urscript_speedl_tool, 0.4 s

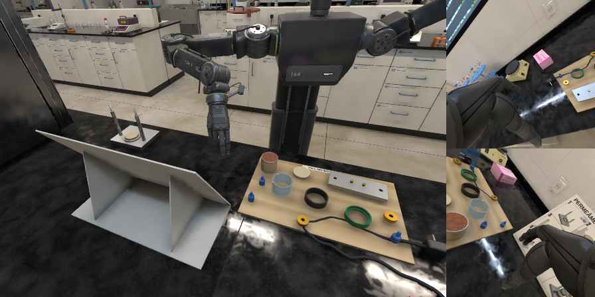R -15 401 562, 0 100 0, 7 0 -100, 74, tips 13 -4 105, 20 83 105, 6 82 105, -8 34 55, -18 33 50. L 578 185 491, 0 100 0, 10 0 99, 81, tips 13 10 103, 18 -89 104, 3 -90 105, -11 -90 102, -24 -88 86. Base. Camera 1424, -3 60 80, 100 5 0

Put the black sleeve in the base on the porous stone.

speedl(in_tool([0.229, 0.158, 0.046, 0.02, 0.00, -0.27]), a=5) # right
rq_move(19) # right
set_thumb([0.000, 0.000, 0.000]) # right
set_index([0.000, 0.000, 0.000]) # right
set_middle([0.000, 0.000, 0.000]) # right
set_ring([0.000, 0.000, 0.000]) # right
set_little([0.000, 0.000, 0.000]) # right
speedl(in_tool([-0.001, 0.000, 0.000, 0.00, 0.00, 0.00]), a=5) # left
rq_move(0) # left
set_thumb([0.000, 0.000, 0.000]) # left
set_index([0.000, 0.000, 0.000]) # left
set_middle([0.000, 0.000, 0.000]) # left
set_ring([0.000, 0.000, 0.000]) # left
set_little([0.000, 0.000, 0.000]) # left
set_base([0.000, 0.000, 0.000])
